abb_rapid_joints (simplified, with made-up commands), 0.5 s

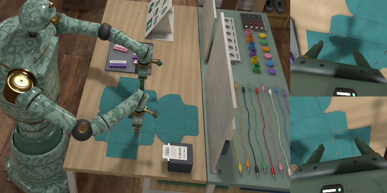R joints 74 22 -63 74 105 -119 85, 579 -142 92, 0 5 -100, 0 -100 -5, 95. L joints 74 26 -64 75 106 -117 81, 580 171 91, 1 -5 -100, -1 -100 5, 91. Torso joints 288. Base. Camera 611 -1272 1476, 0 70 -72, 100 7 6
T_ROB_R: MoveAbsJ [74.1,22.0,-62.8,73.9,104.7,-118.9,84.9], v10, fine, tool0;
T_ROB_R: g_MoveTo 95.2;
T_ROB_L: MoveAbsJ [74.3,26.1,-63.8,75.4,105.6,-116.9,81.4], v10, fine, tool0;
T_ROB_L: g_MoveTo 91.1;
Set_torso [287.7];
Set_base [0.0,0.0,0.0];

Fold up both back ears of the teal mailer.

T_ROB_R: MoveAbsJ [72.4,11.5,-60.8,48.7,90.9,-105.2,63.6], v300, fine, tool0;
T_ROB_R: g_MoveTo 90.0;
T_ROB_L: MoveAbsJ [72.1,16.0,-61.8,51.7,92.8,-104.6,62.1], v200, fine, tool0;
T_ROB_L: g_MoveTo 90.0;
Set_base [0.3,0.2,0.0];
